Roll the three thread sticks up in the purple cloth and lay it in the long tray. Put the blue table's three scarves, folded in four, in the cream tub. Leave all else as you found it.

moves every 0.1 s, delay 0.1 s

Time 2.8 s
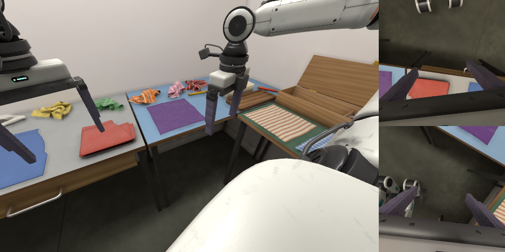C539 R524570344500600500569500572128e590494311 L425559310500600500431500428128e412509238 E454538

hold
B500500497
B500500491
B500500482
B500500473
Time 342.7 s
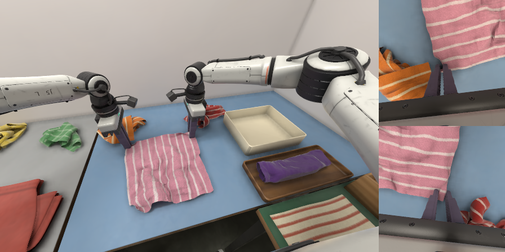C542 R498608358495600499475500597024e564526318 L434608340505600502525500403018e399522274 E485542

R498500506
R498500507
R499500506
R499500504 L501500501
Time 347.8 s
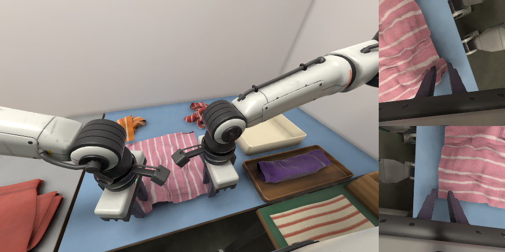C542 R512607298500600500475500597030e582516312 L464607285500600500498500400030e398507268 E485542

R500504500500500500500 L500504500
R500502500
R500501500 L500501500
hold
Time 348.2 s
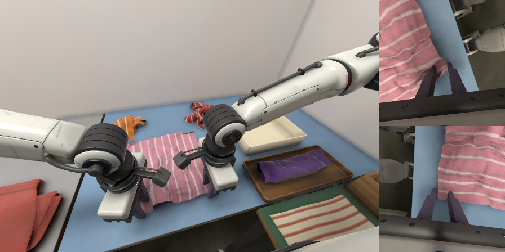C542 R512609298500600500475500597030e581516312 L464608285500600500499500400030e398508268 E485542

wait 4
R500501500 L500502500
hold
hold
hold
R500501500500500500497 L500501500500500500497
hold
L500502500
hold
hold
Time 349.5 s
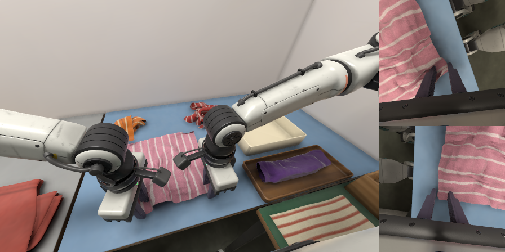C542 R512609298500600500475499597027e581516312 L464608285500600500499500400027e398508268 E485542

R500501500499500500497 L500501500501500499497
hold
R500502499500500500497 L500502500500500500497
hold
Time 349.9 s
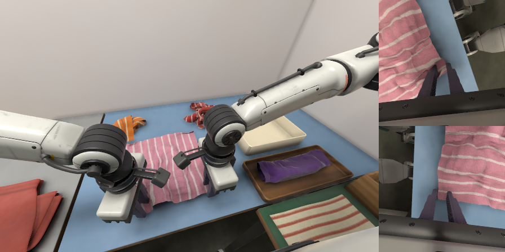C542 R512609298500600500475500597024e582516312 L464608285501600500499500400024e398508268 E485542

R500501500499500500497 L500501501500500500497
hold
R500502500500500500497 L500502501500500500497
hold
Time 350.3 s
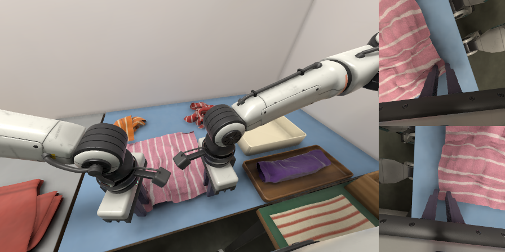C542 R512609298500600500475500597017e581516312 L464608285500600500499500400016e398508268 E485542

R500501500500500500497 L499502500500500500497
hold
R500502500500500500497 L500502500500500500497
hold
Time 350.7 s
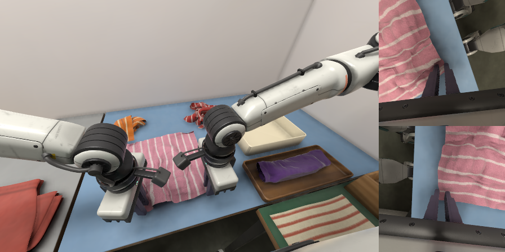C542 R512609298500600500475499597012e581516312 L464608285500600500499500400011e398508268 E485542

R500501500499500500497 L500501500500500500497
hold
R500502500500500500497 L499502500500500500497
hold
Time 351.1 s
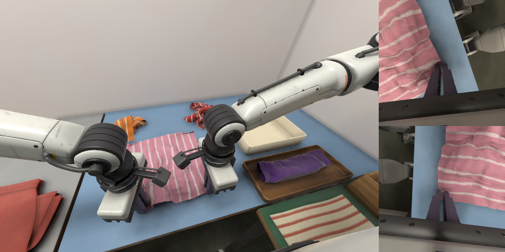C542 R512608298500600500475500597001e581516312 L464608285500600500499500400002e398508268 E485542

hold
R501501499
hold
R500502500
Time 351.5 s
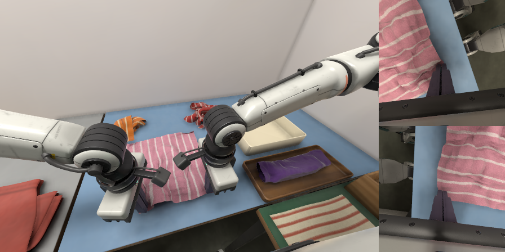C542 R512609298500600500475500597000e581516312 L464608285501600500499500400002e398508268 E485542

hold
hold
hold
R500501500 L500503500
hold
L499502500
R500502500
hold
hold
hold
R500501500
hold
R500502500
hold
hold
hold
R500501500
hold
R500502500
hold
hold
hold
R500501500
hold
R500502500
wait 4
R500501500 L500503500
hold
R500502500 L499502500
hold
hold
hold
R500499502
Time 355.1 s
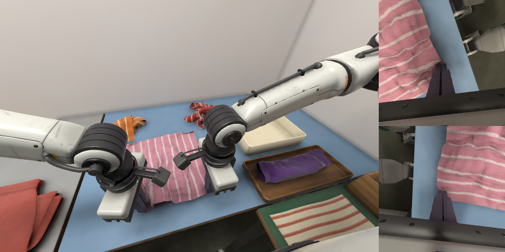C542 R512609298500600500475500597000e581517312 L464608285500600500499500400002e398508268 E485542

R499496503
R498495504500501500500
R498496505
R498498507
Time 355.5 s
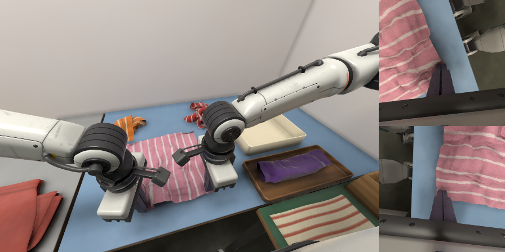C542 R511607300500600500476500597000e582516312 L464608285500600500499500400002e398508268 E485542

R498499507
hold
hold
hold
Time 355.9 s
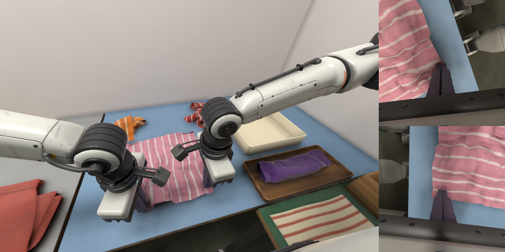C542 R511607301500600500476500597000e581516312 L464608285501600500499500400002e398508268 E485542

R500501500500500499533
hold
R500501500
R500501500
hold
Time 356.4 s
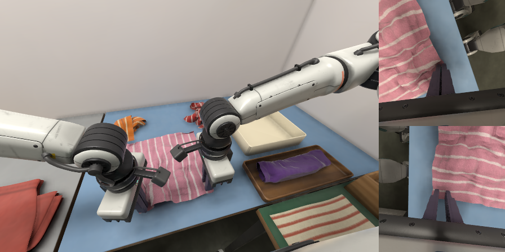C542 R511607301501600500476500597027e581516312 L464608285501600500499500400002e398508268 E485542

hold
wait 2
R500502500
R500503500499499500500
R500504500
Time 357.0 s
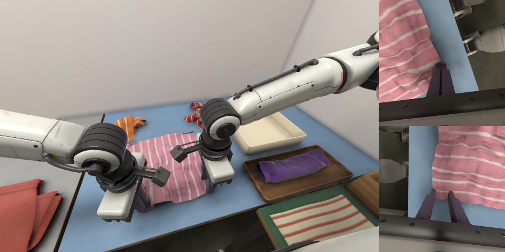C542 R511608301501600500475501597033e581517313 L464608285501600500499500400002e398508268 E485542

R500504500500500501500
hold
hold
hold
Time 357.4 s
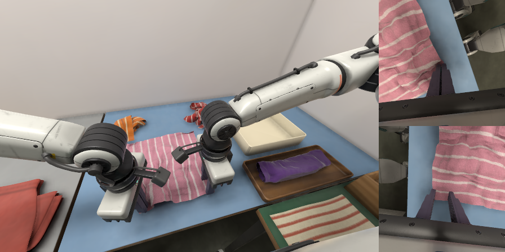C542 R511608301500600500475500597033e581517313 L464608285501600500499500400002e398508268 E485542

hold
R499501501
R499502501
R500502500
R500503500
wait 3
R500503500500500500497
hold
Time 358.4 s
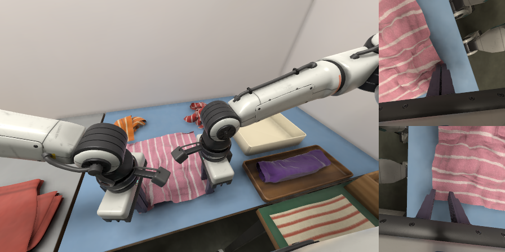C542 R510609302500600500475500597033e581517313 L464608285501600500499500400002e398508268 E485542

hold
R500502500
R500502500499500500497
R500503500
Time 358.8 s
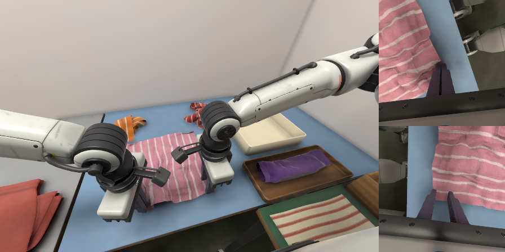C542 R510609302500600500475500597030e581517313 L464608285501600500499500400002e398508268 E485542

R500503500500500500497
hold
R501503499499500499497
hold
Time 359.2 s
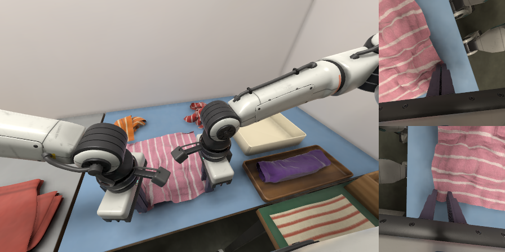C542 R510609302500600500475500597022e581517313 L464608285501600500499500400002e398508268 E485542

R501503499500500500497
hold
R501503499499500500497
hold
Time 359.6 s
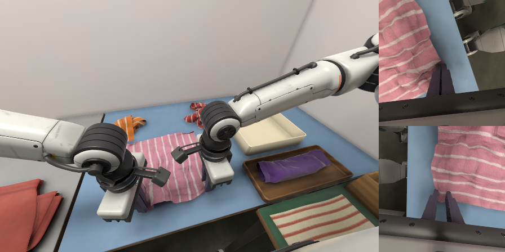C542 R510609302500600500475500597017e581517313 L464608285501600500499500400002e398508268 E485542

R500503500500500499497
hold
R500503499499500500497
hold
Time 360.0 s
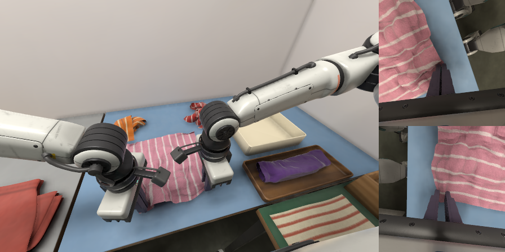C542 R510609302500600500475500597011e581517313 L464608285501600500499500400002e398508268 E485542

R501503500500500500497
hold
R501503499499500500497
hold
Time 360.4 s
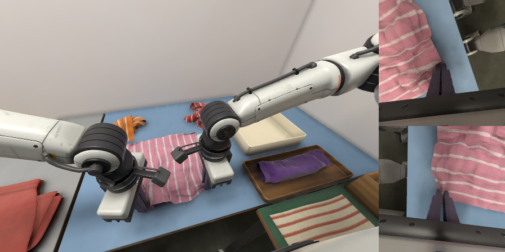C542 R510609302500600500475500597007e581517313 L464608285501600500499500400002e398508268 E485542

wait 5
R501502499
hold
hold
R500503500
hold
hold
hold
R501502499 L499501499500499500500
R501500498 L497500498500498500500
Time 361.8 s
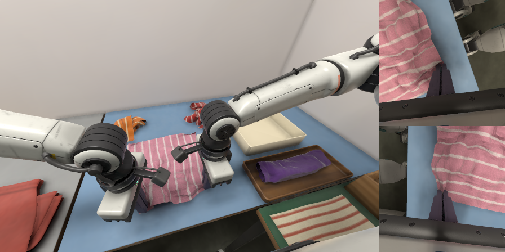C542 R510609302500600499475500597002e581517313 L464608285501600500499500400002e398508268 E485542

R501498497 L495498497500496500500
R501496496 L494495496500495501500
R502494496501500499500 L494494495500494501500
R502494495 L493494495500494500500
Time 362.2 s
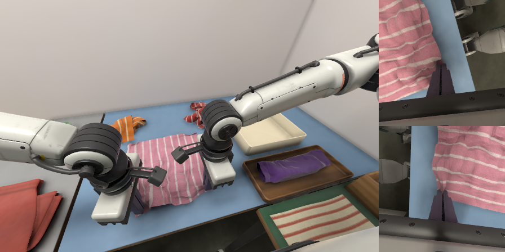C542 R511607300500600500475500597002e581516312 L461607283500600500507500400001e396507266 E485542

R502496493 L490496493500494500500
R502497491 L489498489500493500500
R502499490 L488499487500493500500
R503501489 L487500486500494500500
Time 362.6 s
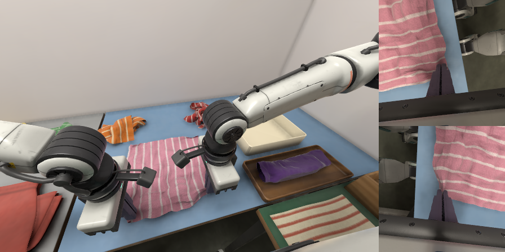C542 R512605297501600500475500597002e582516312 L457605279500600500516500401001e392506262 E485542

R502501489 L488501487500495501500
R502501491 L490501489500496501500
R502501494 L492501492500496500500
R502501495 L494501494
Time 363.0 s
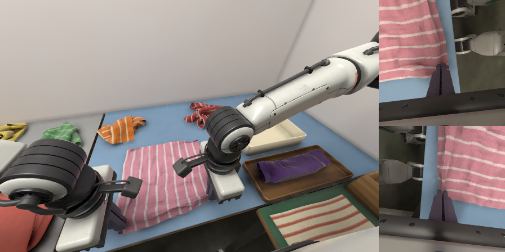C542 R513606292500600500475500597002e581515312 L452606274500600501524501403001e386506256 E485542

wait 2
L499500500
hold
R501499501 L499499500
R501496502499500499500 L499496502499500501500
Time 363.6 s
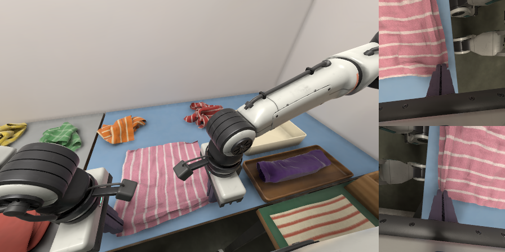C542 R513606291500600500475500597002e581515312 L452606273500600501524500403001e386506255 E485542

R500492503498500499500 L499492503498499500500
R500487505497500499500 L498487505497499500500e500494495
R500483507497500499500 L498483508496500500500e501493496
R499481511497500499500 L498480512495500500500e500495497
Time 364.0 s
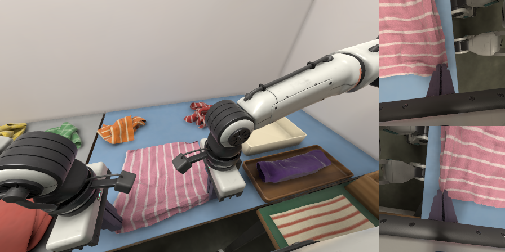C542 R513602293501600497475503597002e583514311 L451602274501600498525498403001e385504254 E485542

R498481514496500499500 L497480515495500500500e500497499
R498482517495500499500 L496481519496501499500e501498500
R497484520496500498500 L496483521496500499500
R497487521497500498500 L495486523496500500500
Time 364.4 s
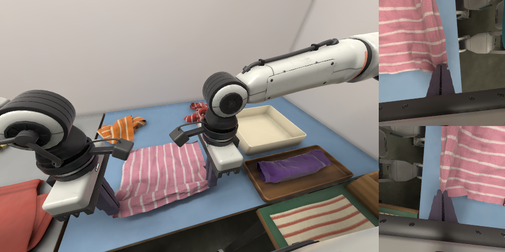C542 R512593300502599490475510596002e583513310 L450592282502600491525490404001e386503253 E485542

R497490521497500499500e495497501 L495489524496500500500
R496493523497500499500 L495492525496500500500
R496495524497500499500 L495494526497500500500
R496496524497500499500 L495496527497500500500
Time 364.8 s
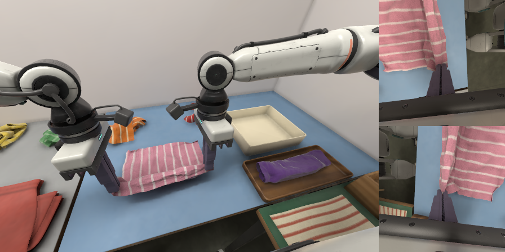C542 R510589308504599486475515596002e581512311 L448588291503599485525484404001e388504257 E485542

R497498524497500499500 L495498527497500499500
R496500525497500499500 L495501527497500499500
R496502525497500499500 L494503527497500500500
R496504524497500499500e485503505 L494504527497500500500
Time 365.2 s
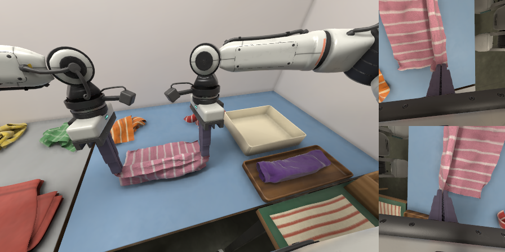C542 R508588320505598479476521595002e575516314 L446587305505598479524478406001e394508265 E485542

R496506523497500499500 L495506526497500500500
R496508523498500499500 L495508525497500500500
R497510523497500499500 L495511525497500500500
R497512522497500499500 L496514524497500499500
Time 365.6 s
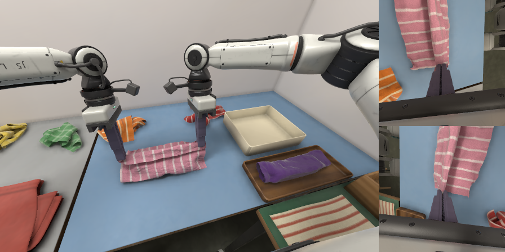C542 R506591329506597475476526593002e570518316 L444589315506596474524473407001e399513271 E485542

R497515520497500499500 L496516522497500499500
R497517517497500498500 L496518519497500500500
R497519514497500498500 L496520517497500500500
R498519511497500499500 L497521512497500500500
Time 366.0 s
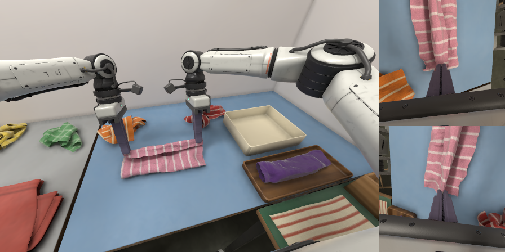C542 R504598339508594468477533591002e559526319 L442597326508594468524467409001e409523280 E485542

R499517509497500499500 L498520508497500500500
R500513506498500499500 L499515506498500500500
R500509503499500499500 L499510504499500500500
R500505502 L499505502
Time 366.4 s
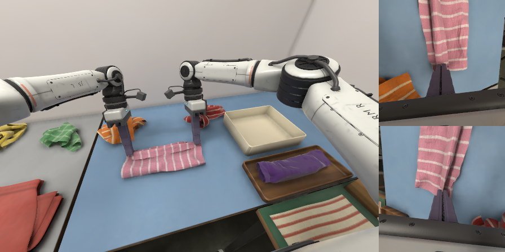C542 R504604342510593464477537590002e555530319 L441604329509593464523463410001e414529282 E485542

R500502501500500500500
hold
hold
R501500499506500501500e514488498 L499501499505500502500
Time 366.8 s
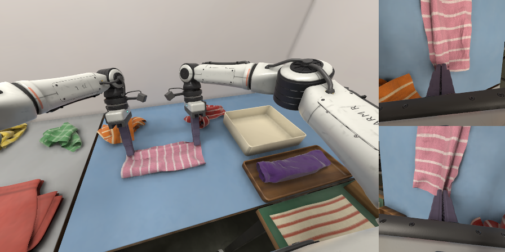C542 R504606343510593463477538590002e554531319 L441606330509593464523463410001e415530283 E485542

R501501497512500503500 L499501497511501503500e474479487
R501500496513500504500 L500500496513501503500
R501501497512500503500 L500501496512500502500
R501501498507500502500 L500501497507500501500
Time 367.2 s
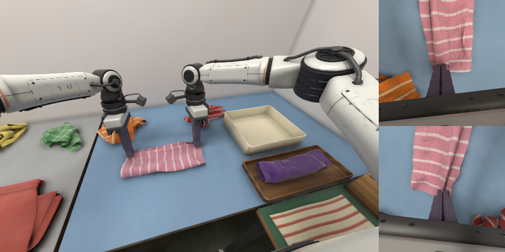C542 R504606341505598481476519595002e565525318 L441606328504598480524480405001e404522277 E485542

L500500499
hold
L500501500500500500500
hold
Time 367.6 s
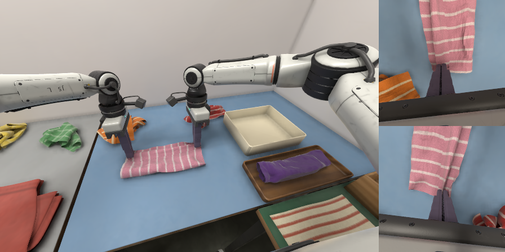C542 R504606341504598483475518595002e566524318 L441606328504598482524482405001e403521276 E485542

hold
R501500499502500500540 L500500499502500500540
R501500498504500500540 L500500498504500501540
R501500498506500501540 L500500497506500502540
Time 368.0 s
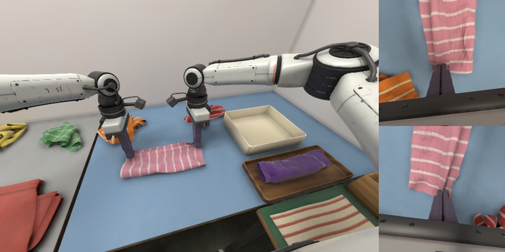C542 R504606341504599485476516596002e567524318 L441606328504599485524484404001e402521276 E485542

R501500498507500501540 L500500497507499502540
R500500497507500502540 L501500497507499502538
R500500497507500502529 L501500497507500502500e494488492
R501500497506500501500 L502500497506500501500
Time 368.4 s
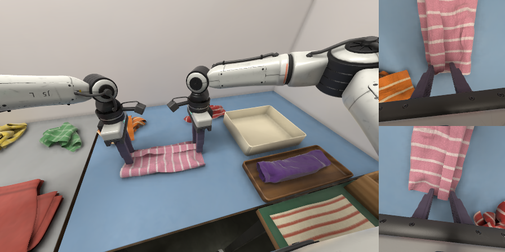C542 R504606339501600497475503597042e572521316 L442606326501600497525497403043e398516271 E485542

R500500498504500501500 L501500497504500500500
hold
R500500500
L501500500500500500500
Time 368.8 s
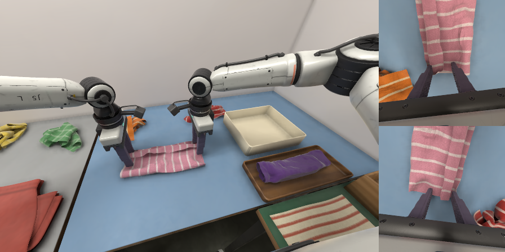C542 R504606339500600501475499597050e574521316 L442606326500600501525500403050e397514270 E485542

hold
hold
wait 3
R500501501 L501500502
R499502503 L502501503
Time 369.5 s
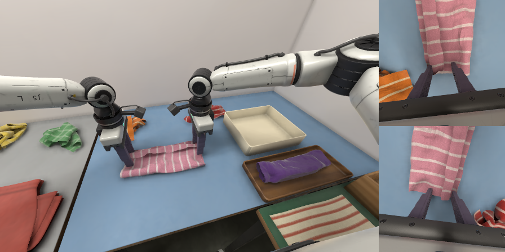C542 R504606339500600500475500597050e574521316 L442606326500600501525501403050e397514270 E485542

R498503505 L504503504
R496503507 L506503506
R496502509 L506501509
R496500510 L504500511
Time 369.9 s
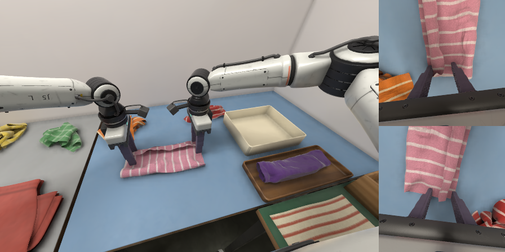C542 R503608342500600500475500597050e571522317 L444607329500600500525500403050e400516273 E485542

R496498510 L503498512
R497496509 L501496511
R497495509 L500495511
R497495509 L500495512
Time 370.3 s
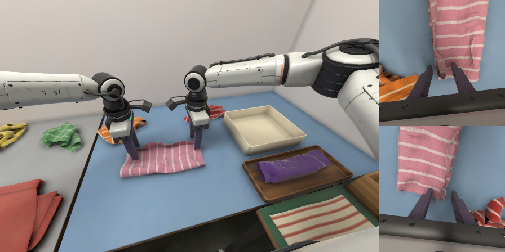C542 R502606346500600500475500597050e569523317 L445606334500600500525500403050e403517275 E485542

R498497509 L499497512
R498500509e495498500 L498499512
R498503510 L497502512
R497504510 L497505511
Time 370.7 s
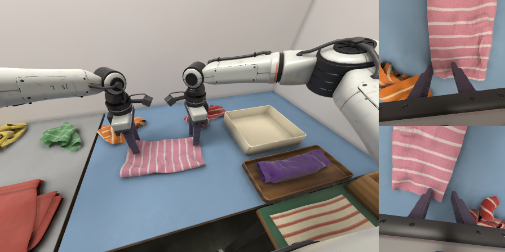C542 R501606350500600500475500597050e567522317 L444605339500600500525500403050e405518276 E485542

R498505510 L497506511500500501500
R498505510 L497506511
R497504511 L497504511
R497501511 L497501511
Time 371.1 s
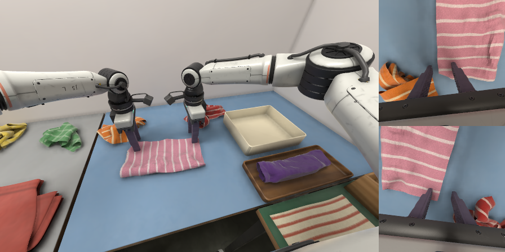C542 R500608355500600500475500597050e564524318 L443607343500600500525500403050e408521279 E485542

R498496508 L498497509
R498492505 L499493506
R499489504 L500489503
R500488502 L500487502
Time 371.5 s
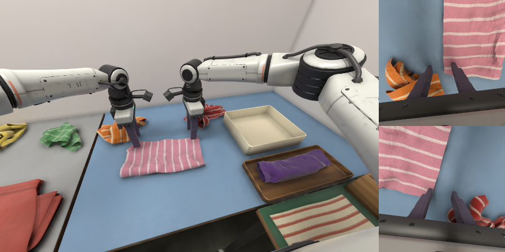C542 R499605358500600500475500597050e561524318 L442605347500600500525500403050e411522280 E485542

R500489502 L500488502
R500490502 L499490501
R499493501 L499493501
R499495500 L500495501
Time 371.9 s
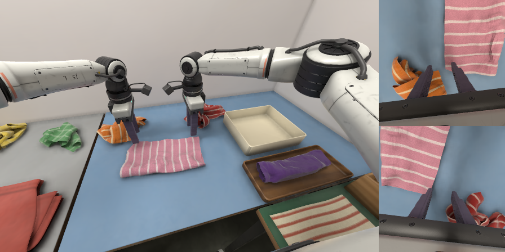C542 R498600359500600500475500597050e561523318 L442600348500600500525500403050e411520280 E485542

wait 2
R500500500
hold
L500500500500501500460
L500501500500501500460
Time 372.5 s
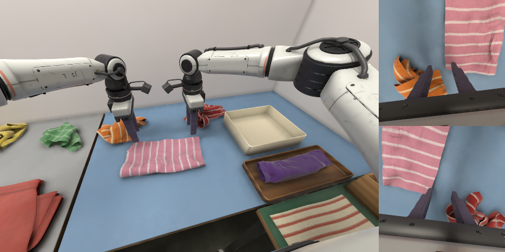C542 R498600359500600500475500597050e561522318 L442600348500600500525500403050e412520280 E485542

L501503501500502500460
L502504502500503500500
L503505503500503500460
L503505503500504500480
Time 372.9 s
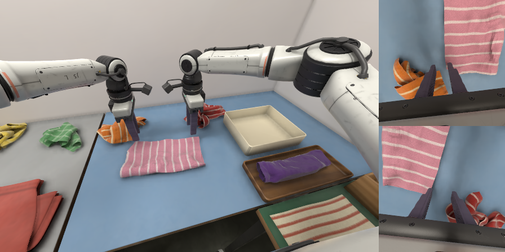C542 R498600359500600500475500597050e561522318 L443601348500600500522500402020e412521280 E485542

L503505503500504500500
L503504502500503500500
L502503501500502500500
hold
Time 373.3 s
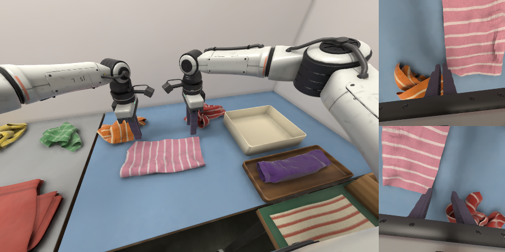C542 R498600359500600500475500597050e561522318 L444603349500600500516500401000e414523282 E485542

hold
hold
L500500500
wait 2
L500502500
L500503500
